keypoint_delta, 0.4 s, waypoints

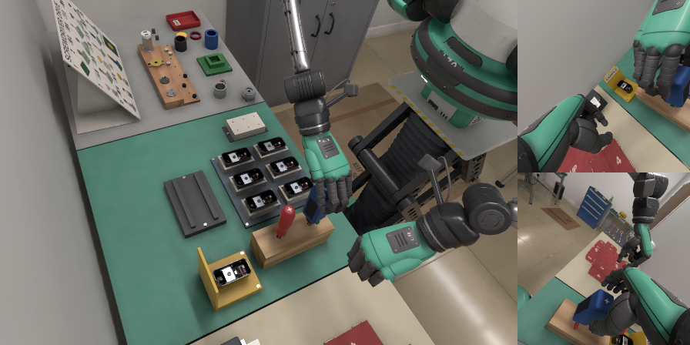R 208 586 398, 7 99 -11, 48 -13 -87, 66, tips 15 6 125, 21 88 126, 4 88 125, -12 88 121, -28 89 109. L 253 574 239, 0 100 -1, 98 0 20, 4, tips 15 -33 124, 16 -60 125, 7 -44 74, -10 -40 66, -22 -39 60. Base. Camera 1584, 9 80 59, 99 -11 0

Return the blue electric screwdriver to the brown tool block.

R494462510502498496499500504t500500500i500501500m500500500r500500500l500500500 L501499500503501499494501498t500500500i500499501m500500500r500500500l500500500 B500500500
